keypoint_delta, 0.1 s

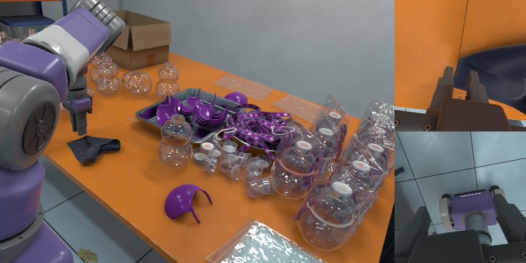R 53 356 -95, 0 100 0, -62 0 -78, 94. L -335 525 834, 0 100 0, 76 0 -65, 22. Camera 1290, 6 50 86, 99 -12 0

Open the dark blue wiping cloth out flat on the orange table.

R500500500 L503488491493500495504500506
